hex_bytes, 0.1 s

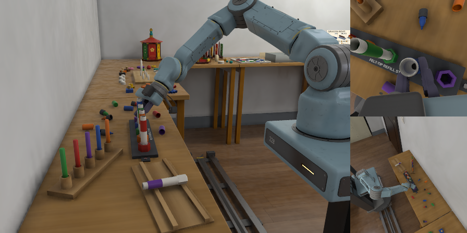R -113 301 964, -54 70 -46, -65 0 76, 17. Base. Camera 361, 0 30 95, 100 0 0

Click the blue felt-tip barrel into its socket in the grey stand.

7E7800818800800800FFF800800800
